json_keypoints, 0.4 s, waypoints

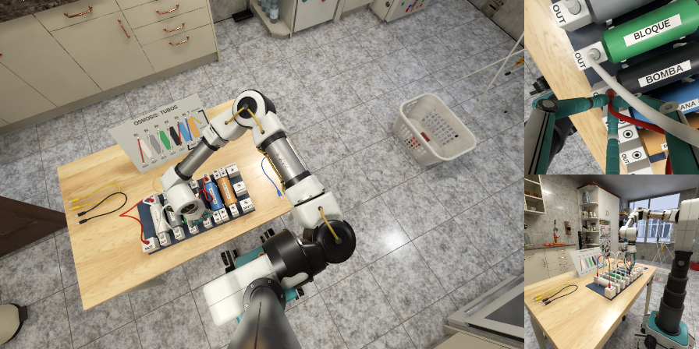R 332 114 105, 0 0 -100, 58 -82 0, 3, tips 0 -10 200, 5 4 200, -4 5 200. Base. Camera 46 -27 1125, 32 -16 -93, -44 -90 0
{"arm": {"points": [332.2, 113.7, 224.9, 325.7, 122.8, 104.9, 338.7, 104.4, 104.9], "thumb": [0.0, -10.0, 200.3], "index": [5.3, 4.3, 200.0], "middle": [-4.1, 4.7, 199.6]}, "base": [0.0, 0.0, 0.000]}

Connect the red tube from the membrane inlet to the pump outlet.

{"arm": {"points": [331.7, 113.6, 226.4, 321.2, 128.1, 106.4, 341.8, 99.1, 106.4], "thumb": [0.0, -14.0, 199.3], "index": [12.3, 7.3, 199.3], "middle": [-12.5, 7.0, 199.9]}, "base": [0.0, 0.1, 0.000]}
